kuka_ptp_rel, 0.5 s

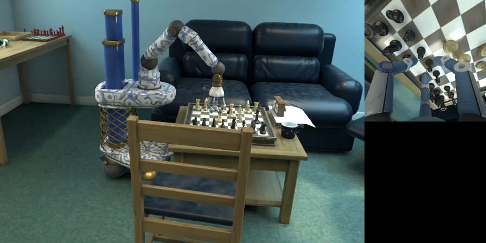R joints 44 42 25 98 -24 45 -37, 498 -213 151, 0 0 -100, 88 48 0, 37, tips 0 -26 147, 23 13 147, -23 13 147. Torso joints 289. Base. Camera 471 -2176 839, -8 93 -36, 99 10 3

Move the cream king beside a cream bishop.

PTP_REL {A1 -6.59, A2 -2.75, A3 2.46, A4 -1.12, A5 0.95, A6 4.13, A7 7.52}
GRIP(37.2)
